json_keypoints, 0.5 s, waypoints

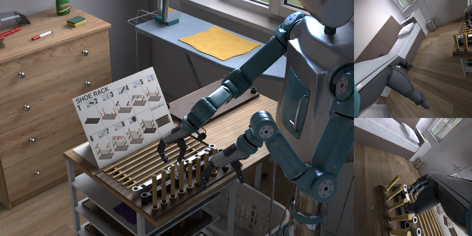R 540 -12 195, 0 0 -100, 96 -27 0, 31, tips 15 24 124, 24 70 125, 6 70 126. L 443 310 325, 0 0 -100, -100 0 0, 96, tips 15 12 123, 21 -106 124, 4 -106 125. Base. Camera 811 1601 1362, -15 -84 -52, -98 17 0
{"right": {"points": [540.1, -12.0, 315.3, 515.4, -4.9, 195.3, 564.5, -18.8, 195.2], "thumb": [15.3, 23.9, 124.1], "index": [23.7, 69.8, 125.0], "middle": [6.1, 69.9, 125.6]}, "left": {"points": [443.4, 310.1, 444.5, 385.4, 310.0, 324.6, 501.4, 310.0, 324.5], "thumb": [15.2, 12.0, 123.1], "index": [21.2, -105.7, 124.2], "middle": [4.1, -106.2, 125.3]}, "base": [0.0, 0.0, 0.000]}

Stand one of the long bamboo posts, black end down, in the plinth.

{"right": {"points": [540.2, -12.2, 296.7, 515.6, -5.1, 176.7, 564.5, -19.0, 176.6], "thumb": [15.4, 25.3, 124.2], "index": [23.8, 69.3, 125.2], "middle": [6.0, 68.5, 125.2]}, "left": {"points": [443.7, 310.6, 444.4, 385.7, 310.7, 324.4, 501.7, 310.7, 324.4]}, "base": [0.1, 0.1, 0.000]}
